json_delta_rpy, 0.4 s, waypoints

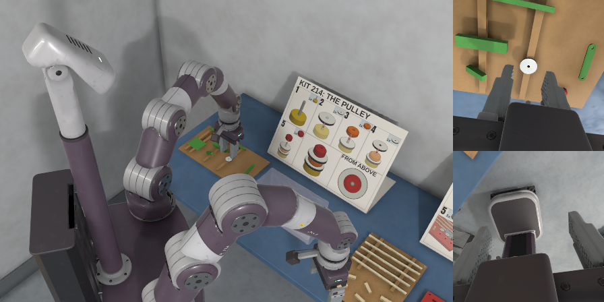R 427 -168 233, 0 0 -100, 0 -100 0, 94. L 355 509 57, -1 0 -100, 57 -82 0, 37. Base. Camera 60 -737 1319, 16 69 -70, 97 -23 0

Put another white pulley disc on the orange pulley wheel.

{"right": {"position": {"x": 0.2, "y": 0.3, "z": -0.1}}, "left": {"position": {"x": -0.5, "y": 0.7, "z": -32.5}, "rotation": {"roll": -0.1, "pitch": 0.1, "yaw": -0.5}}, "base": {"forward": 0.0, "left": -0.1, "turn_left": 0.0}}
